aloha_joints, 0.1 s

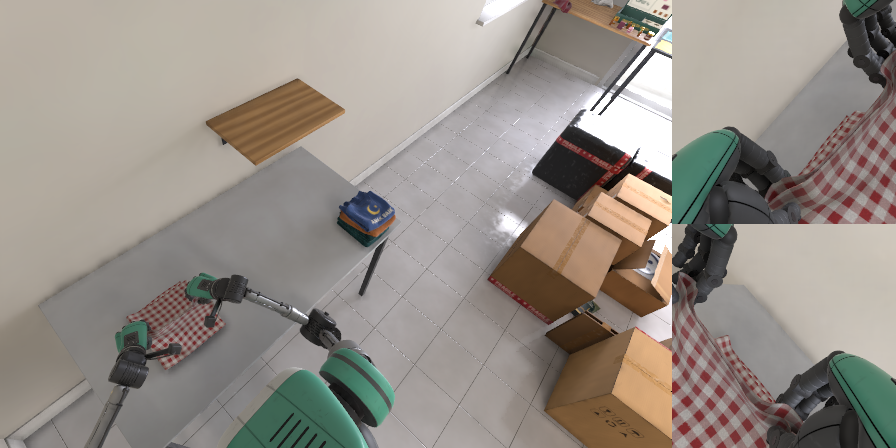R joints 56 19 -23 109 30 -89 14, 607 -94 159, 20 8 -98, 91 35 22, 0, tips 16 41 123, 21 56 125, 4 57 125, -12 52 122, -28 54 109. L joints 105 47 -86 107 59 -57 47, 613 73 162, 20 -8 -98, -90 38 -22, 0, tips 16 -41 123, 21 -56 125, 4 -55 124, -13 -52 122, -27 -54 109. Torso joints 163. Base. Camera 76 41 1225, 32 -51 -80, -75 -65 11
[1.832, 0.813, -1.498, 1.867, 1.023, -0.991, 0.815, 0.00, 0.016, -0.041, 0.123, 0.021, -0.056, 0.125, 0.004, -0.055, 0.124, -0.013, -0.052, 0.122, -0.027, -0.054, 0.109, 0.969, 0.333, -0.403, 1.911, 0.516, -1.551, 0.247, 0.00, 0.016, 0.041, 0.123, 0.021, 0.056, 0.125, 0.004, 0.057, 0.125, -0.012, 0.052, 0.122, -0.028, 0.054, 0.109, 0.163, 0.000, 0.000, 0.000]

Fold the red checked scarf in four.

[1.832, 0.815, -1.498, 1.869, 1.023, -0.992, 0.815, 0.00, 0.016, -0.044, 0.121, 0.021, -0.054, 0.124, 0.004, -0.055, 0.124, -0.013, -0.052, 0.122, -0.027, -0.054, 0.109, 0.969, 0.332, -0.403, 1.913, 0.515, -1.552, 0.247, 0.01, 0.016, 0.045, 0.121, 0.021, 0.053, 0.123, 0.004, 0.056, 0.125, -0.012, 0.052, 0.122, -0.028, 0.055, 0.109, 0.163, 0.030, 0.000, 0.001]
